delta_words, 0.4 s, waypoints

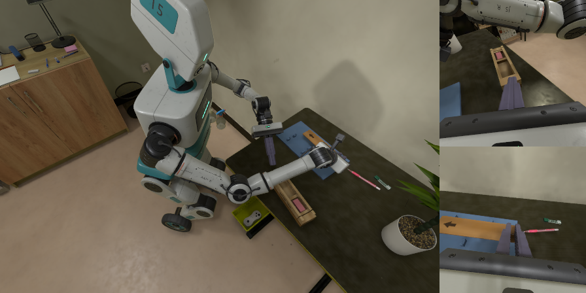R 508 774 529, 68 60 42, 53 -1 -85, 11. L 213 779 507, 15 53 -83, -98 0 -18, 0. Base. Camera 855, -1 79 61, 100 2 0

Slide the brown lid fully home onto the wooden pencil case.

R left 37 down 1 near 161 cw 2 close 11 L right 0 B500500500
